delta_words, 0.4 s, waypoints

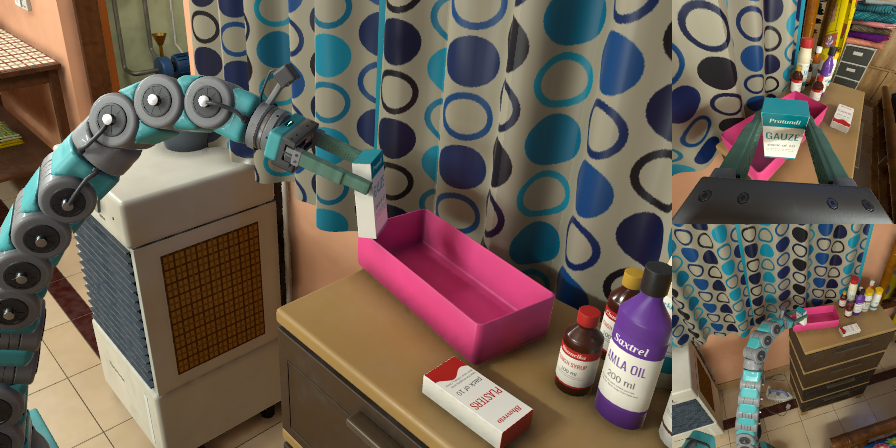R 45 359 783, 89 30 -35, -36 0 -93, 51. Camera 1489, 0 48 88, 100 0 0

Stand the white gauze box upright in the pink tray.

R right 66 down 36 away 10 tipaway 1 ccw 2 tipleft 2 close 1
